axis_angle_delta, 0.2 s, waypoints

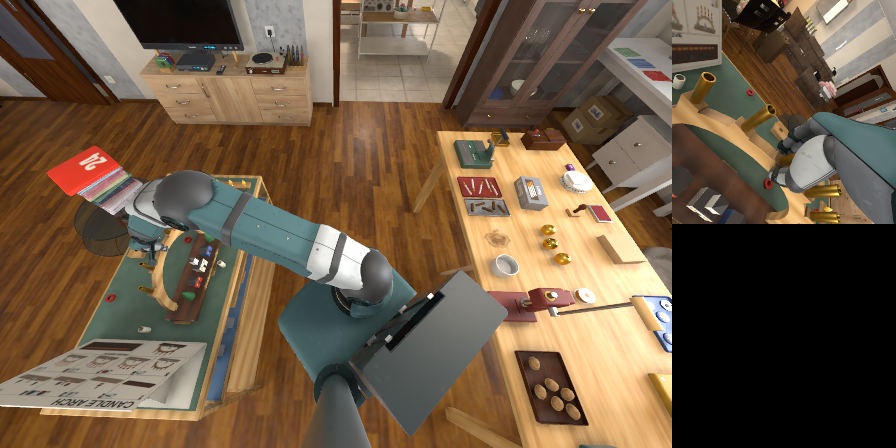R 627 411 979, 13 -11 -99, 67 75 0, 11, tips 15 32 124, 23 58 125, 7 59 125. Base. Camera -8 131 1711, 38 -31 -87, -63 -77 0

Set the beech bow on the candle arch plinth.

position: 0.1 0.0 0.0; rotation: 0.62 0.47 0.63 0.1; gripper: 0.0; thumb: 0.1 1.3 -0.4; index: -0.1 -0.6 -0.2; middle: -0.1 -0.6 -0.2
base: 0.0 0.0 0.0
